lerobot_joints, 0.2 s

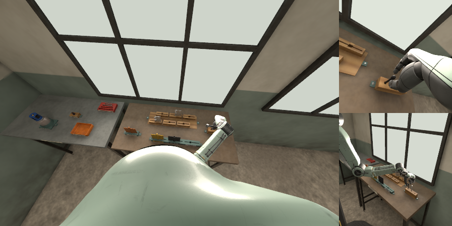R joints 58 14 87 18 -63 -28, 462 -460 961, 6 -4 -100, 84 -54 8, 14, tips 20 33 149, 21 79 150, 8 52 90, -13 49 80. Torso joints 826. Base. Camera 100 -14 1795, 55 -11 -83, -19 -98 0
{"j1.pos": 57.6, "j2.pos": 13.5, "j3.pos": 87.2, "j4.pos": 18.1, "j5.pos": -63.4, "j6.pos": -27.6, "grip.pos": 12, "thumb_x.pos": 19.9, "thumb_y.pos": 33.0, "thumb_z.pos": 148.7, "index_x.pos": 20.8, "index_y.pos": 79.1, "index_z.pos": 150.2, "middle_x.pos": 8.1, "middle_y.pos": 52.2, "middle_z.pos": 89.9, "ring_x.pos": -13.5, "ring_y.pos": 48.7, "ring_z.pos": 79.8, "t1.pos": 826.4, "forward.pos": 0.0, "left.pos": 0.0, "turn_left.pos": 0.0}

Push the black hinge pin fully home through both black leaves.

{"j1.pos": 57.6, "j2.pos": 13.5, "j3.pos": 87.3, "j4.pos": 18.1, "j5.pos": -63.3, "j6.pos": -27.5, "grip.pos": 9, "thumb_x.pos": 19.4, "thumb_y.pos": 36.4, "thumb_z.pos": 148.7, "index_x.pos": 20.8, "index_y.pos": 75.6, "index_z.pos": 150.2, "middle_x.pos": 7.3, "middle_y.pos": 52.3, "middle_z.pos": 89.5, "ring_x.pos": -13.4, "ring_y.pos": 48.8, "ring_z.pos": 79.8, "t1.pos": 826.4, "forward.pos": -0.2, "left.pos": 0.0, "turn_left.pos": 0.0}
